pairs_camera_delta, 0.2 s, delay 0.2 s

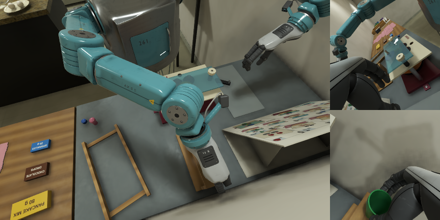R 133 154 398, 28 42 86, 28 82 -50, 49, tips 15 14 124, 24 78 126, 6 77 126. L 316 -164 527, -7 56 83, 89 -33 30, 46, tips 15 -16 124, 24 -77 126, 6 -77 125. Base. Camera 603, -8 -49 -87

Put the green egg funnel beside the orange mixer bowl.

R: position x=+0 y=-1 z=-2 grip=-17 thumb thumb_x=+1 thumb_y=+14 thumb_z=-2 index index_x=+0 index_y=-5 index_z=-1 middle middle_x=+0 middle_y=-5 middle_z=-2 | L: position x=+0 y=+0 z=+0 grip=+1 thumb thumb_x=+0 thumb_y=+0 thumb_z=+0 index index_x=+0 index_y=+0 index_z=+0 middle middle_x=+0 middle_y=+0 middle_z=+0 | base forward=+0 left=+0 turn_left=+0.0
